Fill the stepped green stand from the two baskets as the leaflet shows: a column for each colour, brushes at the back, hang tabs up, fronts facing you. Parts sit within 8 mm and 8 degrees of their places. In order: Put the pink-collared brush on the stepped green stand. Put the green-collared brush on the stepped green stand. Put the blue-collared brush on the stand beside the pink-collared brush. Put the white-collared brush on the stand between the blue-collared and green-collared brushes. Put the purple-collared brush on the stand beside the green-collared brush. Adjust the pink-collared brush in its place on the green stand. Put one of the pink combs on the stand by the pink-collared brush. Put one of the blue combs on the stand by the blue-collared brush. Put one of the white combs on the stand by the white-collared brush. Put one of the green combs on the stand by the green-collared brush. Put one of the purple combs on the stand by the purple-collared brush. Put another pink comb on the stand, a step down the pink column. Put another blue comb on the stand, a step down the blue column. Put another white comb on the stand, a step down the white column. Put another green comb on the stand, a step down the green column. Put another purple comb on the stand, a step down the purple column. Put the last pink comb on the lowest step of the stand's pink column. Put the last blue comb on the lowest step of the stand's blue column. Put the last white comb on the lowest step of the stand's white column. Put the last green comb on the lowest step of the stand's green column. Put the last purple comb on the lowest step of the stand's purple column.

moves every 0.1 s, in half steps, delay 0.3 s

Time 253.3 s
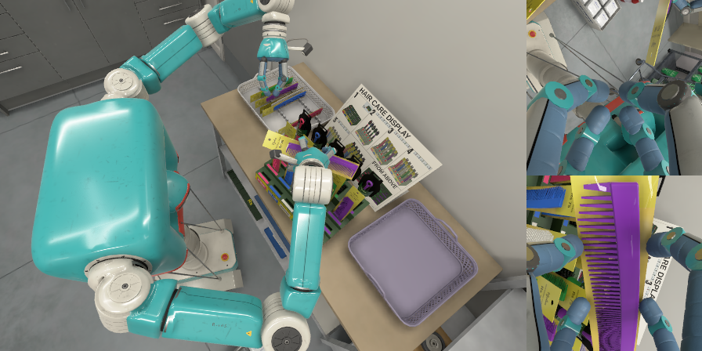C562 R535649342521566573590457513063t500462622i539500623m500539623r462500623e513652246 L507632386500577437575458449015t500514623i515500623m500486623r485500623e455629449

R523552457536554523500 L525606566527482509500
R523554457541552523500 L525608567526482507500
R523554457544548522500 L525608567526482505500
R523554457549544522500 L525608567526482505500
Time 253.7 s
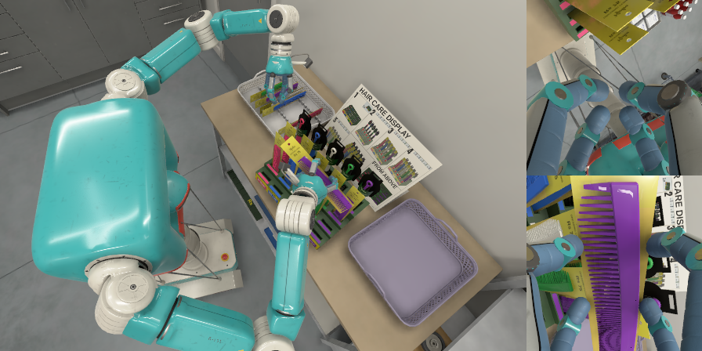C562 R540661333542555573591476465063t500462622i539500623m500539623r462500623e507668235 L513656401499588452584474452015t500514623i515500623m500486623r485500623e452635453

R525552459551542522500 L526606565526482505500e507524495
R525554459555538522500 L526606565526482505500e506526493
R526554460556534519500 L525606567527482503500e509532490
R527554464558530519500e404588528 L525608567527482503500e514536486
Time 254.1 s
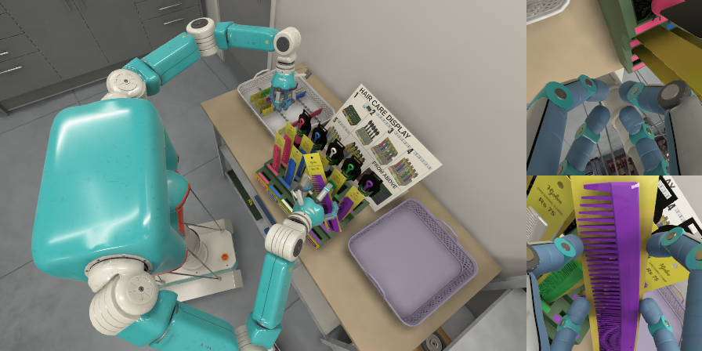C562 R546673323559538571574508433063t500462622i539500623m500539623r462500623e494688229 L519680417500595469591487460015t500514623i515500623m500486623r485500623e451641454

R532548477556526518500e418574543 L524606564524482502500
R539544501550520513500e445554559 L520604554522484500500
R542530521540514511500 L517592539519486499500
R533522526529508508500 L508574521513492500500
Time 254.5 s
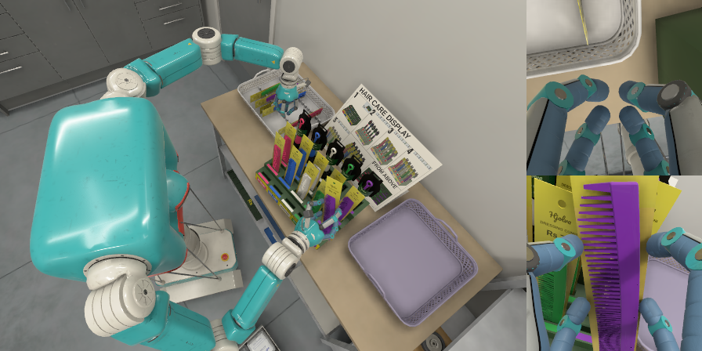C562 R552685315572519567553548430063t500462622i539500623m500539623r462500623e474708231 L525704432500599488596497471015t500514623i515500623m500486623r485500623e454648451

R522512519518506504500 L502548506506496498500
R510504509509504501500 L497520499
L497502499502498499500
hold
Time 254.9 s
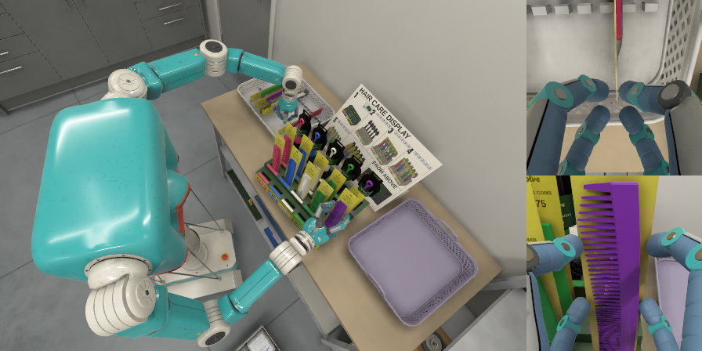C562 R561692319577507563542569441063t500462622i539500623m500539623r462500623e467716244 L528723439500600499598500479015t500514623i515500623m500486623r485500623e457656447

hold
hold
hold
R498498501502500499500 L497500499
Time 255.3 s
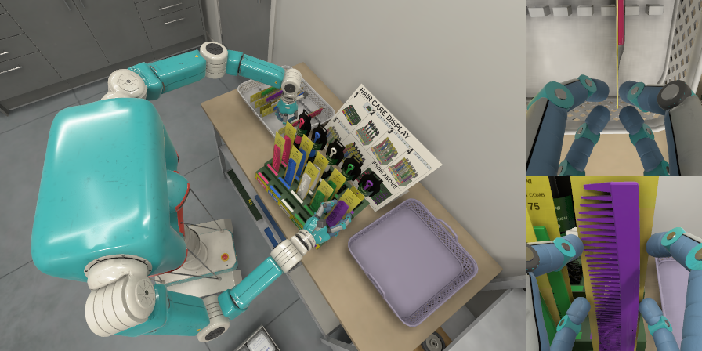C562 R562692320578506563541571442063t500462622i539500623m500539623r462500623e466716247 L528725439500600500598500480015t500514623i515500623m500486623r485500623e457658446

R500502500 L497504497
R501506502 L499506496
R501506502 L499506496
R498506501502500499500 L497508497
R497506499 L497508497
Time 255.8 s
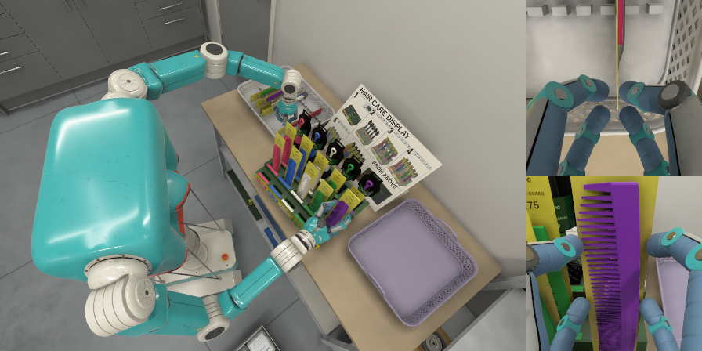C562 R562693320578505563541571443063t500462622i539500623m500539623r462500623e466717247 L528726439500600500598500480015t500514623i515500623m500486623r485500623e457658446

R497506499 L499508496
R500506500 L499506496
R500508500 L497506497
R498506501 L497506497
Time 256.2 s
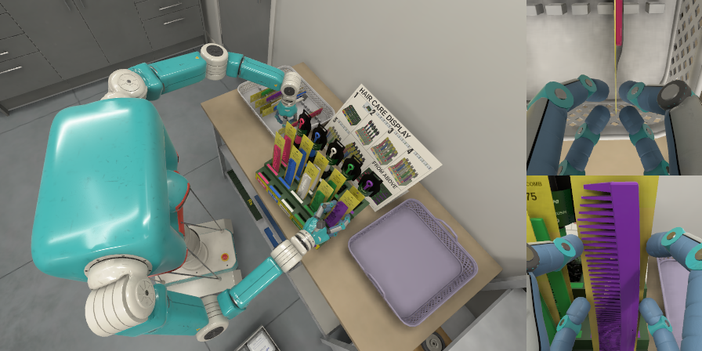C562 R562695320578504563542571444063t500462622i539500623m500539623r462500623e465717247 L528728438500600500598500480015t500514623i515500623m500486623r485500623e457659446

R497506499 L497508497
R497508499 L497508497500498500500
R498508501 L497506499
R498508501 L496506500
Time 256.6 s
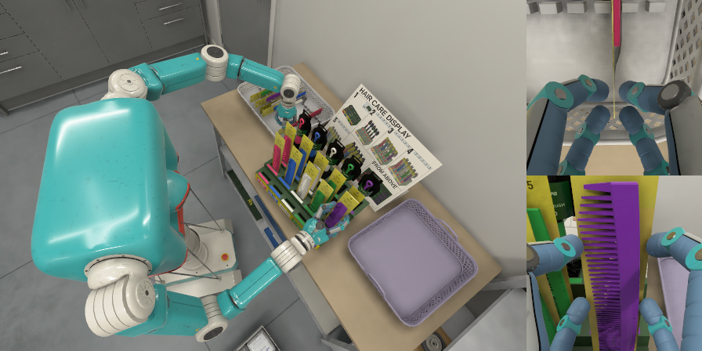C562 R562697320578504563542571444063t500462622i539500623m500539623r462500623e465717247 L528730437500600500598500480015t500514623i515500623m500486623r485500623e457660445

R498506501 L495506498
R497506499 L495506498
R499508498 L497506499
R500508500 L497506499
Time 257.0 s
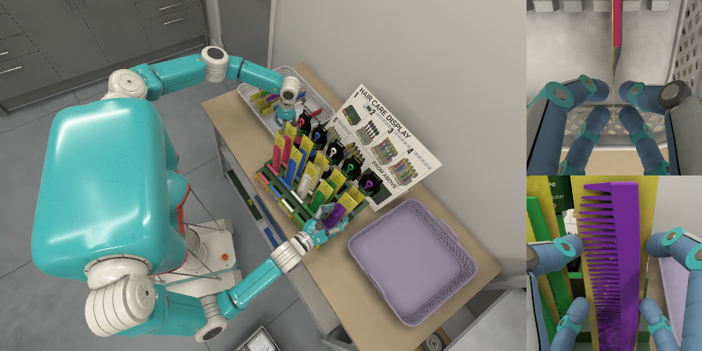C562 R562699320578504563542571443063t500462622i539500623m500539623r462500623e464717246 L527732437500600500598500481015t500514623i515500623m500486623r485500623e457661445

R498504501 L495506498
L495506498
hold
L499500498
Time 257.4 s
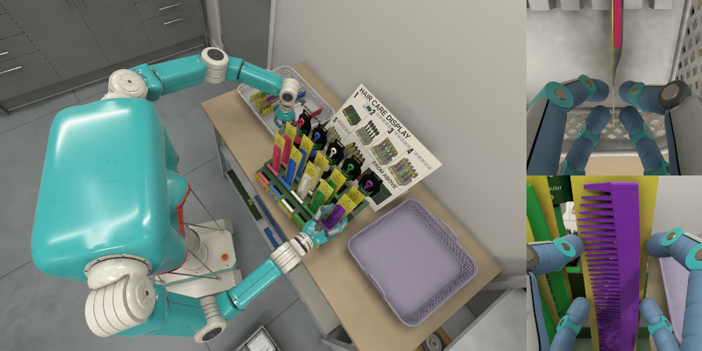C562 R562701320578504563542571443063t500462622i539500623m500539623r462500623e463718246 L527734437500600500598500481015t500514623i515500623m500486623r485500623e457662445

hold
hold
R499510498499502498500 L498496501t500499500i498500500m500501500r502500500
R499524498 L501496502t500496500i495500500m500504500r505500500
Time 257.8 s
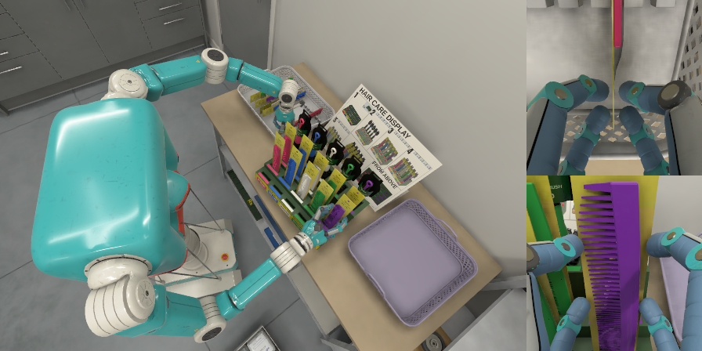C562 R562702320578504563542571443063t500462622i539500623m500539623r462500623e463718246 L526735436500600500598500481015t500514623i515500623m500486623r485500623e457663445

R499528498 Li495500500
R499520498t500516496i475501493m500475493r525501493 Lt500496500i495500500m500504500r505500500
R498510501t500506499i491500499m500491499r509500499 Lt500496500i494500500m500504500r505500500
R498504501498500501500t500499500i501500500m500501500r499500500 Lt500496500i494500500m500504500r505500500
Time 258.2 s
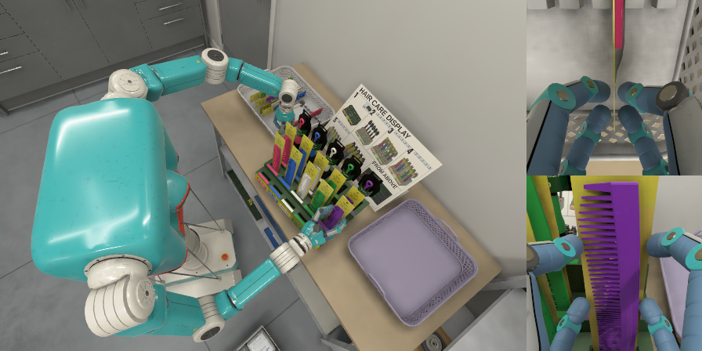C562 R562705320578504562542571443063t500462622i539500623m500539623r462500623e462718246 L527735437500600500598500481011t500512623i512500623m500488623r487500623e457663445

Rt500498500i502500500m500502500r498500500 Lt500496500i496500499m500505500r506500499
Rt500497500i503500500m500503500r497500500 Lt500499499m500501499r503500498
Rt500497500i503500500m500503500r497500500 Lt500492495i485500491m500513492r514500491
R497496497t500491500i508500500m500508500r491500500 L497494499t500484489i474500481m500523483r524500482
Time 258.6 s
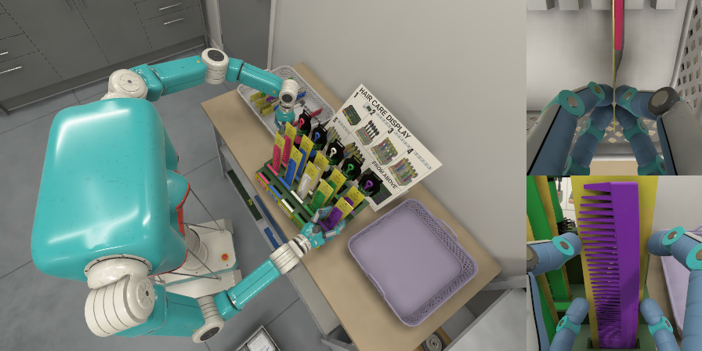C562 R562708320578505562541570442067t500460623i540500623m500541623r460500623e462718246 L527735437500600500598500481004t500509623i508500625m500491624r491500624e457663445

R481496484i508500500m500508500r491500500 L497476499t500479485i468500474m500529476r530500475
R461492470497500499500t500497500i503500500m500503500r496500500 L498452501i470500475m500528478
R446468465488498496500t500497500i504500500m500504500r496500500e471504455 L498428501m500527478r528500477
R444438470474494493500m500502500e490492446 L497414499
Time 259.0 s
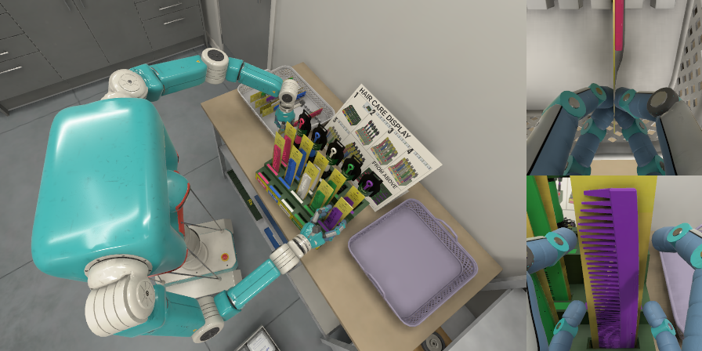C562 R561708319578505562541570442078t500454623i546500623m500546623r455500623e462718246 L527734437500600500598500481000t500507622i506500623m500493622r493500622e457663445

R453420488457486488500r498500500 L498394494498502501500
R465412504448480485500i501500500 L495376487496504500500
R470410511442476483500 L493370477491508499500
R470410511442474481500 L488372468489510500500
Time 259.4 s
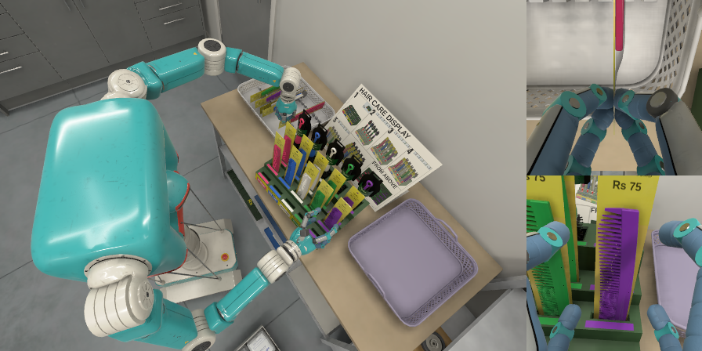C562 R551699313577511563546560435086t500450623i550500623m500550623r450500623e457719237 L526719437500600500598500481000t500506622i506500623m500494622r494500622e456656448

R470410511444470481500 L484376457485512499500
R470410511448466481500 L482380447480514499500
R471410513450462480500 L480384441478516500500
R472410511452460480500 L479386439478518498500
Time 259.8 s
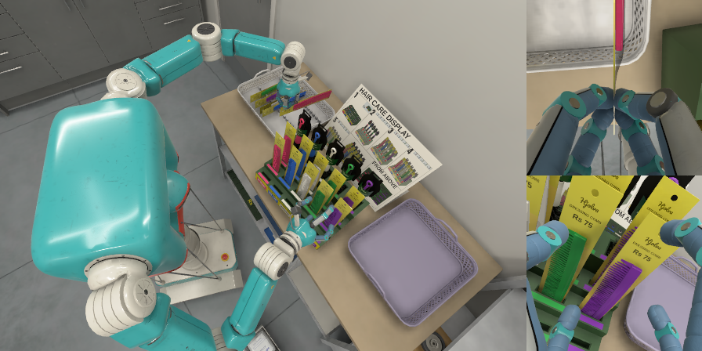C562 R545681315567529568564523427087t500450623i551500623m500550623r450500623e476705226 L525691431501600493597498475000t500506622i506500623m500494622r494500622e454644451

R472410511454458479500 L479390437475518496500
R471410513458454479500 L477392434475518496500
R472412517463450480500 L475398428474518495500
R475414520464448479500 L474404420474520493500
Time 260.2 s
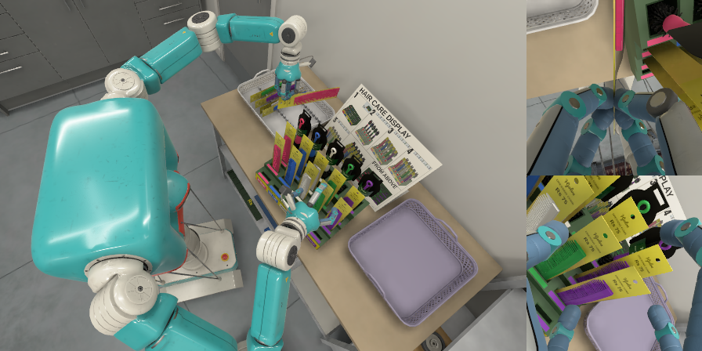C562 R539662318553546571583487446087t500450623i551500623m500550623r450500623e496680221 L521667418500597477593491464000t500506622i506500623m500494622r494500622e454635451

R478420534468446478500 L472416412471520492500
R483426547473444478500 L469428405471520492500
R489436562477444479500 L465450396471520490500
R493444573479444478500 L465468389470520488500
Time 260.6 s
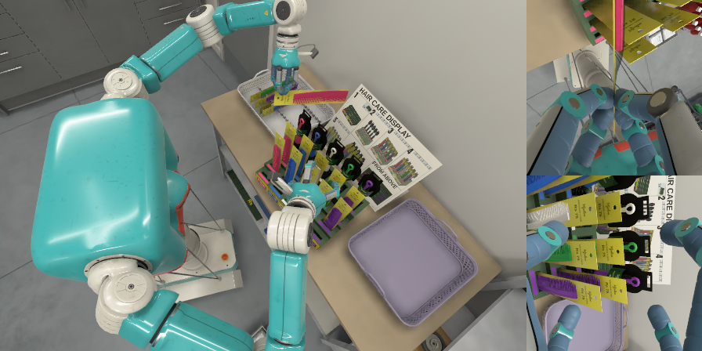C562 R533644322535560572592463486087t500450623i551500623m500550623r450500623e506657225 L516646401500591459586479454000t500506622i506500623m500494622r494500622e455629449

R498460580484448480500 L465484394470518488500
R499476577490456485500 L467494406474514488500
R500498562496472489500 L475500428480510492500
R500510545500486494500 L483498449487506494500
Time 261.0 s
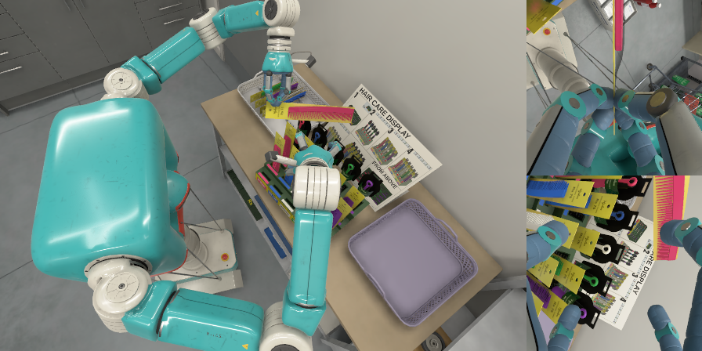C562 R531631336515568571581450531087t500450623i551500623m500550623r450500623e512642241 L509637378499580440576462448000t500506622i506500623m500494622r494500622e458629446

R500508523 L489498472492504496500
hold
hold
R497498499
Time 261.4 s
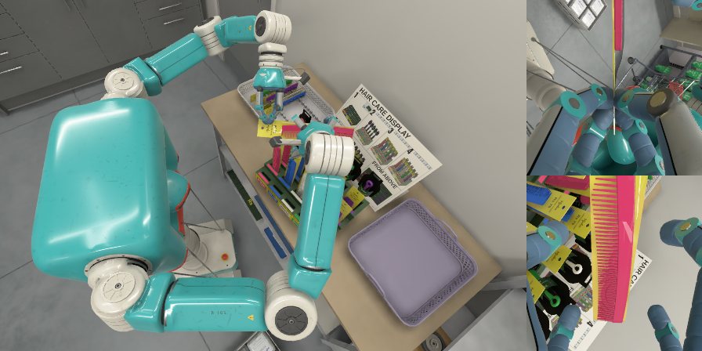C562 R531632349506570571571447547087t500450623i551500623m500550623r450500623e514639255 L504636364499572431570451448000t500506622i506500623m500494622r494500622e460634445

R498500501
R496510508499502503500
R495520515498504507500
R494526519498506507500
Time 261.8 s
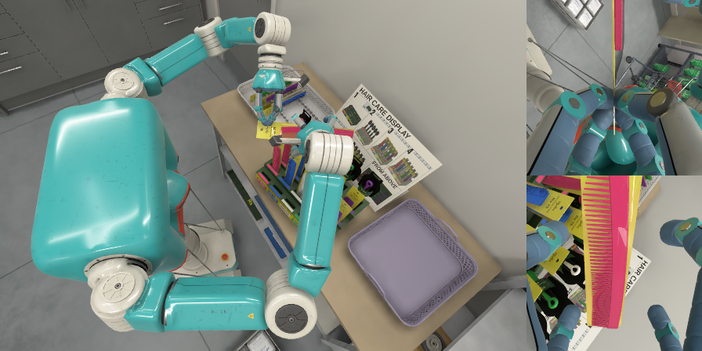C562 R531632349506570571571447546087t500450623i551500623m500550623r450500623e514639256 L504637363499571430570450448000t500506622i506500623m500494622r494500622e460635445

R495528521500506506500
R494524519
R496516517t500505500i496500500m500496500r504500500
R497506510i495500500m500495500r505500500
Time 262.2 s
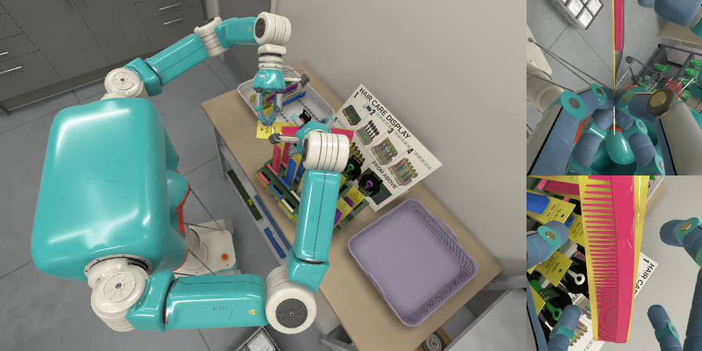C562 R531637353505571570575450544087t500450623i551500623m500550623r450500623e514641258 L504637363499571430570451448000t500506622i506500623m500494622r494500622e460635445

R500502504t500505500i495500500m500495500
Rt500504500i495500500m500495500r505500500 Lm500526479r528501478
Rt500505500i495500500m500495500r505500500
R497496499t500505500i495500500m500495500r505500500
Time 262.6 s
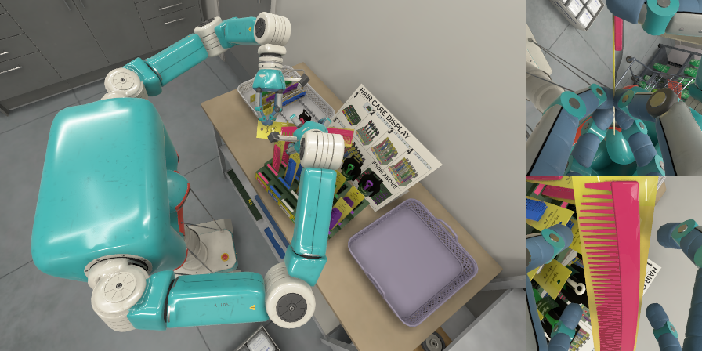C562 R531641356505571571575451544080t500454623i547500623m500547623r453500623e514643259 L504637363499571430570451449000t500506622i506500623m500494622r494500622e460635445

Rt500505500i495500500m500495500r505500500
Rt500505500i495500500m500495500r505500500
Rt500499500i499500500m500499500r505500500 Lt500485490i476500482m500521485r522500484
Rt500505499i492500499m500492499r508500499 Lt500495497i491500495m500508496r508500496
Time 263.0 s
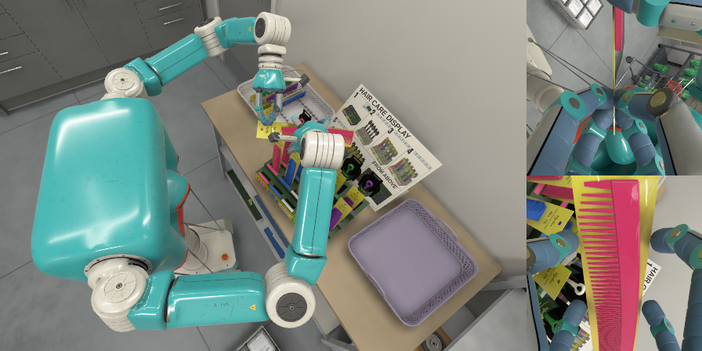C562 R531641356505571571575451544070t500459623i542500623m500542623r458500623e514643260 L504637363499571430570451448000t500506622i506500623m500494622r494500622e460635445

Rt500514497i479500495m500479495r520500495 L498496501t500501500i501500500m500499500r499500500
Rt500524493i467500489m500467489r531500489 L499494503t500502500i502500500m500498500r498500500
R496498495t500524492i467500487m500466487r533500487 L498492505t500503499i503500499m500497499r497500499
R493502477499498498500i467500488m500468488r532500488 L496478518t500503499i503500499m500497499r497500499
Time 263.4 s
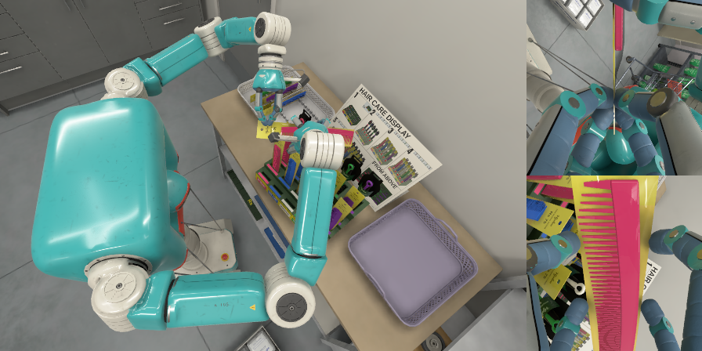C562 R531641356505571570575451544067t500460623i541500623m500541623r460500623e514643260 L504637363499571430570451448001t500507622i507500623m500493622r493500623e460635445

R493506458498494490500t500522493m500468488 L499468537502498499500t500505500i507500500m500495500r495500500
R485518465498480467500 L499484560507496502500t500504501i505500500r495500500
R477532483497464441500 L501512583513492506500m500496501r496500501
R471542502495454425500 L503546595516490509500m500498501
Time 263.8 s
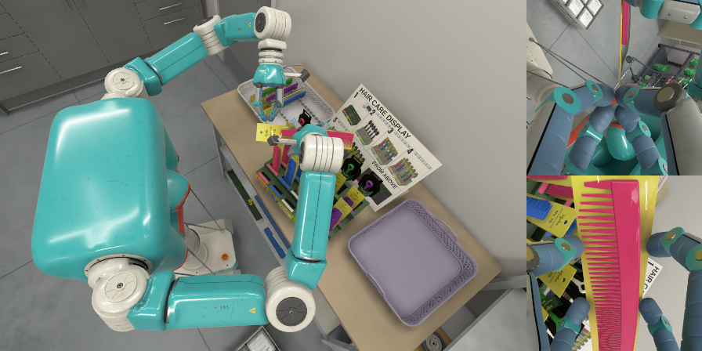C562 R530641352506571570574450544062t500462622i539500623m500538623r462500622e514644258 L504634366499571430570450449007t500511622i510500623m500490622r490500622e460634445

R467542510491450418500 L505572594521488509500
R468542512487450413500 L504584590523488511500
R468542512484450412500 L504584590523486511500
R466544513480452413500 L504584590522486509500
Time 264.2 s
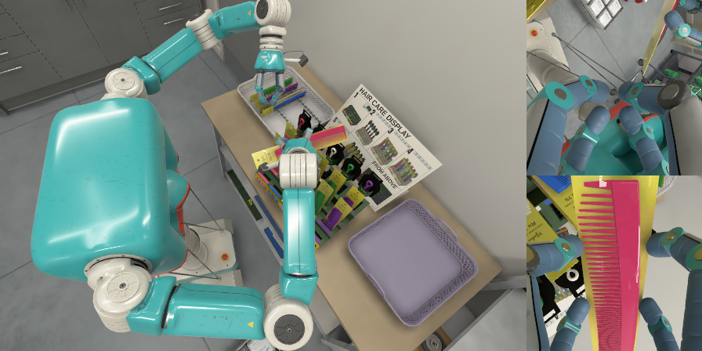C562 R526649350518568571531427561062t500462622i539500623m500538623r462500622e514649250 L505640384500578437575459449015t500514623i514500623m500486623r485500623e454633451

R467544514477454415500 L504584590522486507500
R469544514472456414500 L504582590522484507500
R468544512470458413500 L505584592522484507500
R468542512468460414500e504480516 L505584592522486507500
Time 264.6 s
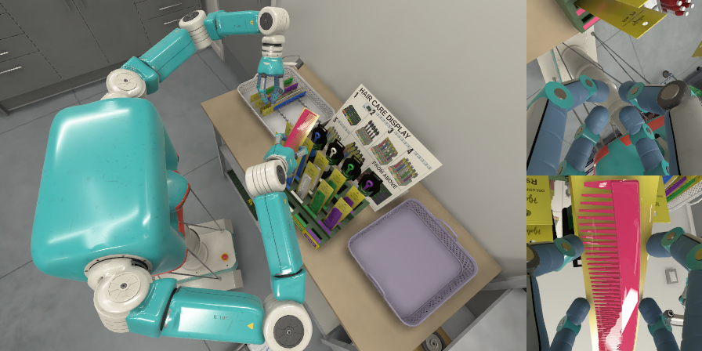C562 R520659353534561572460440569062t500462622i539500623m500538623r462500622e513651247 L507659404499587451583473451015t500514623i514500623m500485623r485500623e446638457

R469542514465464413500 L505584592524484506500
R469542514461466414500 L506584590523484504500
R468544512460468415500 L506582590522484502500
R468544512455472414500 L504582590522484502500t500501500
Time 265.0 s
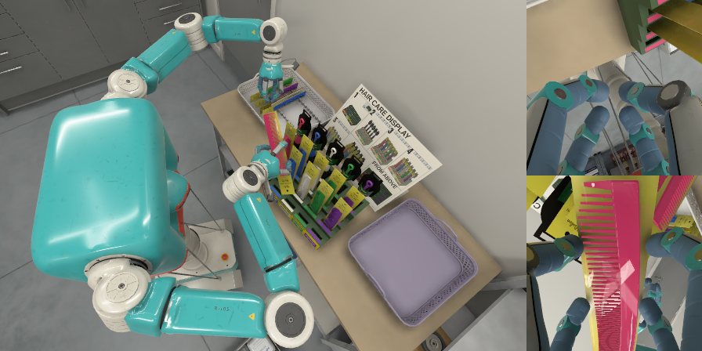C562 R514669356548551571418498557062t500462622i539500623m500538623r462500622e514648250 L508678425499594465589485458015t500514623i514500623m500485623r485500623e440642461

R469544514453474415500 L505584592522484502500
R470544516451478416500 L505586592522484502500
R471544513450480416500 L505584588522482502500
R468544512448484417500 L504582573522484500500
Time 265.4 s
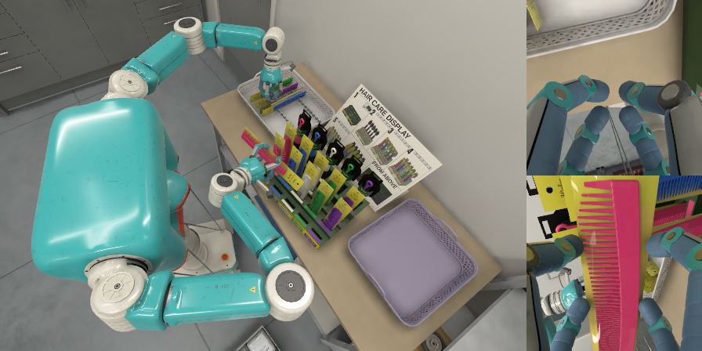C562 R507679359561538569429565527062t500462622i539500623m500538623r462500622e514644260 L509696445500598481594494467016t500514623i514500623m500485623r485500623e438647462

R473544512446488418500 L502580557517488500500
R484542519445490422500e456484606 L501566532512492498500
R498536524448494430500e453486592 L499548509
R516530526456498440500e457492574 L497524499504498499500
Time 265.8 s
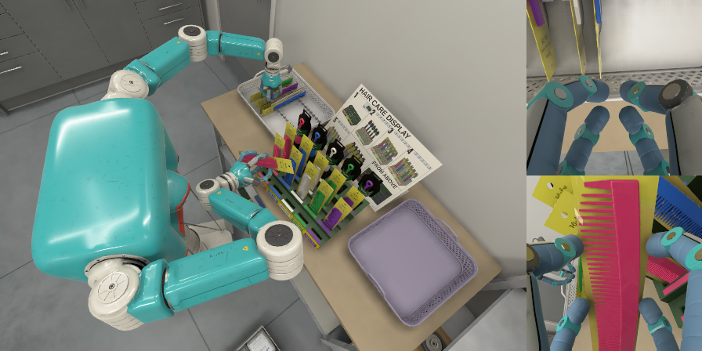C562 R501688362571523567481597487062t500462622i539500623m500538623r462500622e511640280 L511715463500600496598500478016t500515623i514500623m500485623r485500623e439653461

R527524526462500450500e468496551 L497506499
R528516524471500464500e483508528
R520512518480500475500e496518506
R511504511489500487500e500518500
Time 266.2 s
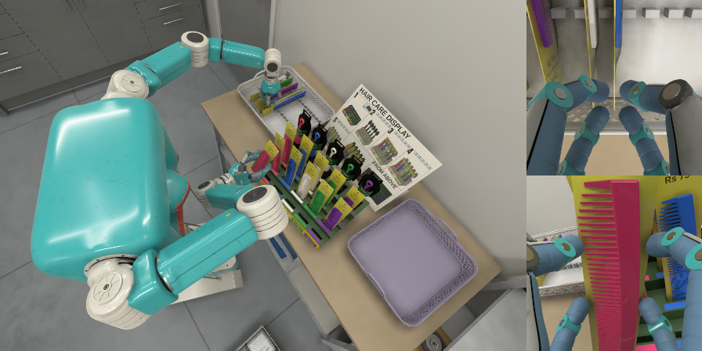C562 R503696367576509564529583453062t500462622i539500623m500538623r462500622e501637300 L511724466500600500598500481016t500515623i514500623m500485623r485500623e440658459

R503498503496500495500e500504500
hold
hold
hold
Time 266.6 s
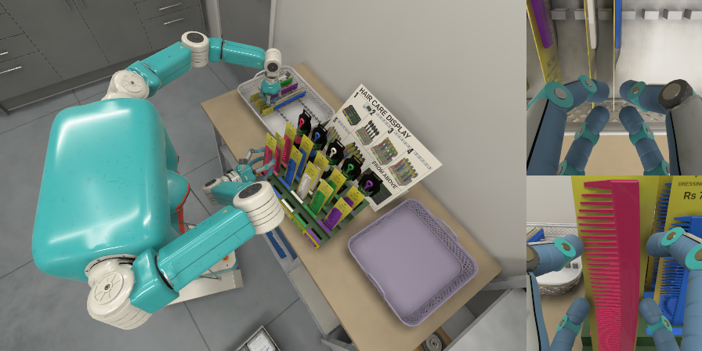C562 R507698370578505563542570443062t500462622i539500623m500538623r462500622e499640304 L511724466500600501598500481016t500515623i514500623m500485623r485500623e440658460

R498498501 L497502499
R499500503502502499500 L497506497
R500502504e500514500 L495506498
R501502504e504516494 L495506498
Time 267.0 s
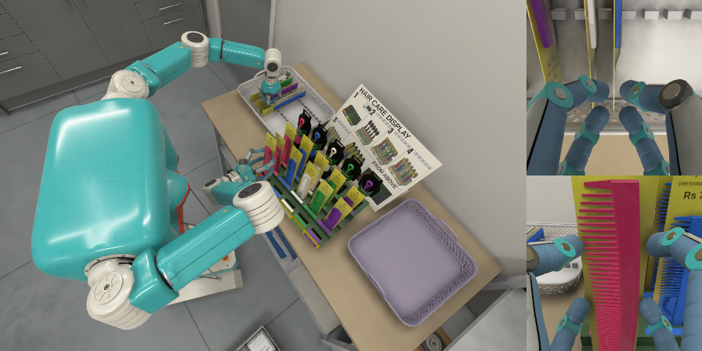C562 R507698370578505563542570443062t500462622i539500623m500538623r462500622e499640304 L511724466500600501598500481016t500515623i514500623m500485623r485500623e440657460

R501504502e508518488 L495506498
R498506501e505522492 L497506497498502501500
R498508501e502520495 L497506497
R500508500 L497506497500500500500
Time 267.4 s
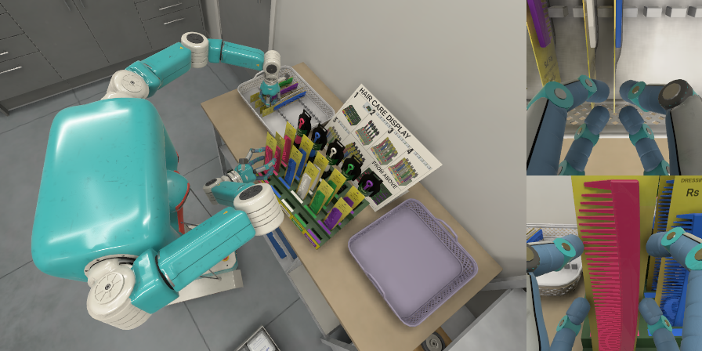C562 R507699371578505562541571443062t500462622i539500623m500538623r462500622e499642303 L510726465500600501598500481016t500515623i514500623m500485623r485500623e439658460

R499508498 L495506498
R497508499 L495508498
R497508499 L496506500
R498510501 L497506497
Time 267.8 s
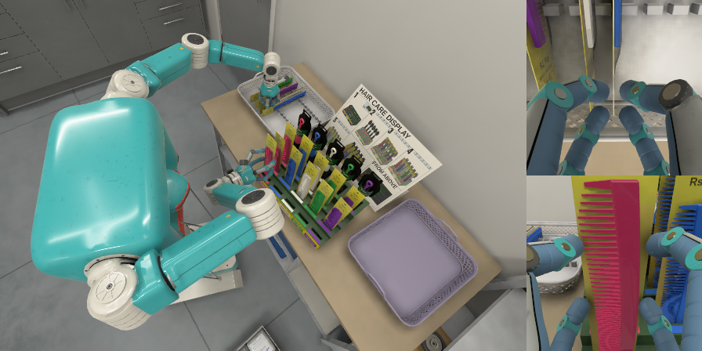C562 R508701371578504562541571443062t500462622i539500623m500538623r462500622e500645302 L510728465500600500598500481016t500515623i514500623m500485623r485500623e439659459

R498510501 L497506497
R497508499 L497506497
R497506499 L495506498
R497506499 L495506498
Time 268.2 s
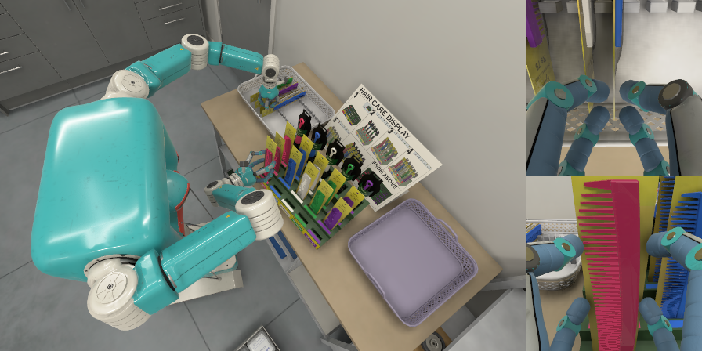C562 R508704371578505562541571443062t500462622i539500623m500538623r462500622e499647302 L509730465500600500598500481016t500515623i514500623m500485623r485500623e439660459

R498504501 L496506500
L497506499
R499498498 L497506497
L495506498
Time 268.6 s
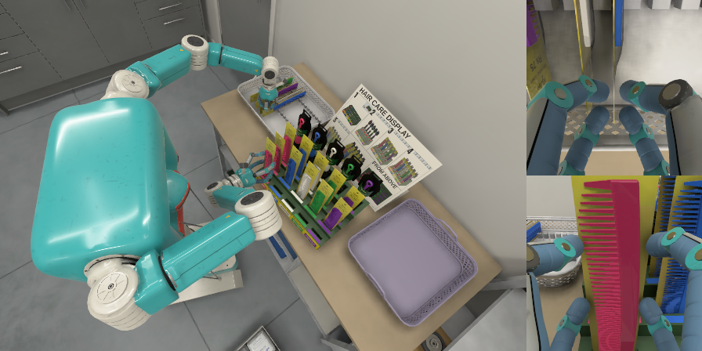C562 R507706371578505562541571443062t500462622i539500623m500538623r462500622e499649303 L509732464500600500598500481016t500515623i514500623m500485623r485500623e439661459

L495506498
L495506498
hold
hold
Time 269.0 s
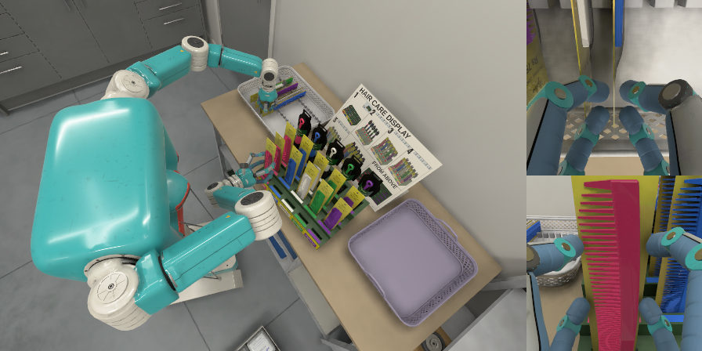C562 R507706371578505562542571443062t500462622i539500623m500538623r462500622e499650302 L508734464500600500598500481016t500515623i514500623m500485623r485500623e438662459

L500496500
hold
R498500501
R498512501 L500500500
R498524501499500498500 L500502500t500497500i497500500m500504500r504500500
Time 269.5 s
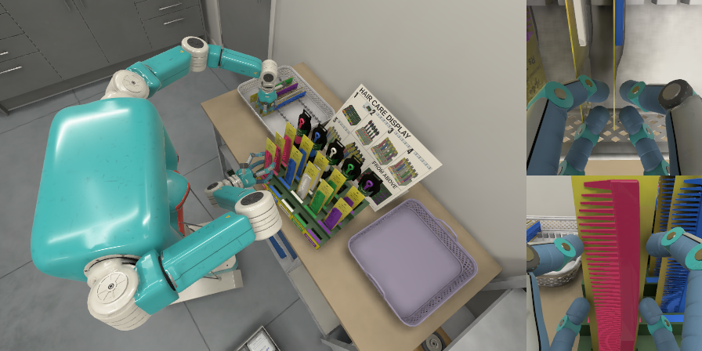C562 R507706371578505562541571443062t500462622i539500623m500538623r462500622e499650302 L508735464500600500598500481016t500515623i514500623m500485623r485500623e438662459

R498524501 L500500500t500496500i496500500r505500500
R498518501t500517495i475500492m501475492r524500493 Lt500496500m500505500r505500500
R499510498t500506499i491500499m500491499r509500499 L500498500t500496500i496500500m500505500r505500500
R499502498t500499500i501500500m500501500r499500500 Lt500496500i496500500m500505500r505500500
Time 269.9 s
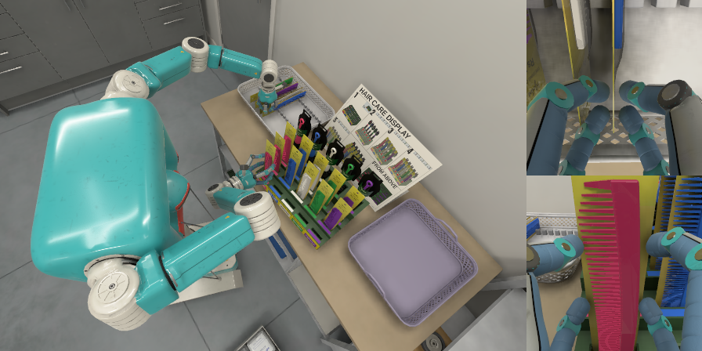C562 R508710371578504562542570443062t500462622i539500623m500538623r462500622e498652303 L508736464500600500598500481014t500514623i513500623m500487623r486500623e438663459

Rt500498500i502500500m500502500r498500500 Lt500496500i496500500m500505500r505500500
Rt500497500i503500500m500503500r497500500 Lt500496500i495500500m500501499r501500499
Rt500497500i503500500m500503500r497500500 Lt500497498i494500497m500507496r507500496
R495498498t500491500i508500500m500508500r492500500 L498494501t500489492i483500488m500519487r519500487
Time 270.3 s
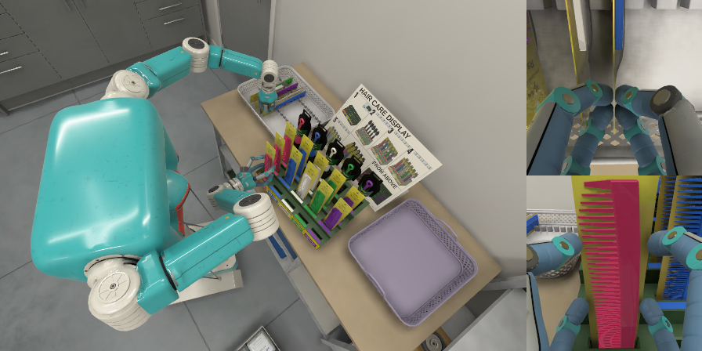C562 R508712371578504562542570443066t500460623i541500623m500540623r460500623e498654303 L508736464500600500598500481005t500509623i509500623m500491624r491500624e439663459

R479498484i508500500m500508500r492500500 L498474501t500482486i473500478m500528478r529500478
R462492467501500502500t500496500i503500500m500504500r496500500 L498450501t500480485i472500476m500530476r530500475
R461468453512500515500t500497500i504500500m500504500r496500500 L497428499t500481487i473500478m500528478r529500477
R473442446525500533500i502500500 L499410496498502501500t500482487
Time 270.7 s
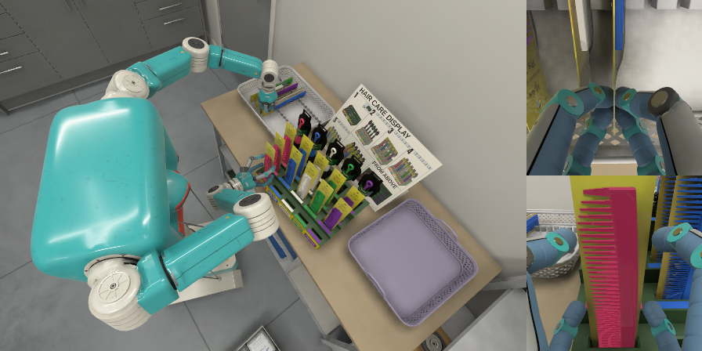C562 R507712371578504562542570443078t500454623i546500623m500545623r455500623e498655303 L508735464500600500598500481000t500507622i507500622m500493622r493500623e439663459

R498430449540502551500 L499388492
R520426456550502565500 L498374484496504500500
R530426459554504571500 L500368470491506499500
R531426458553508572500e540468374 L498370456487510500500
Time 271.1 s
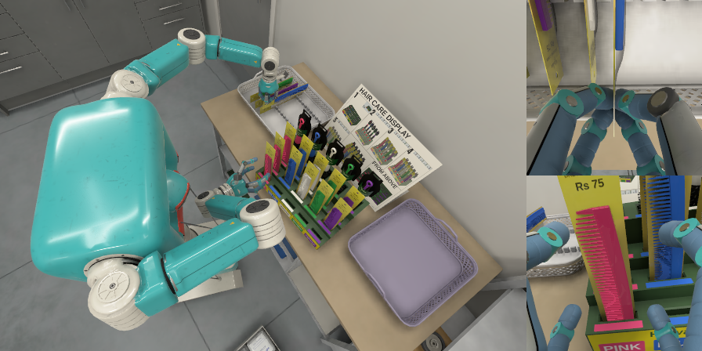C562 R500705361577510563529583452086t500450623i550500623m500550623r450500623e502652298 L508719464500600499598500480000t500506621i506500622m500494622r494500622e437656461

R530428459551510573500e526474375 L497378439483512500500
R530428459549512574500e514476373 L496386431480514499500
R530428459547514574500e503476377 L495390425480516499500
R531428458547518574500e493476383 L496392420478516498500e515462490
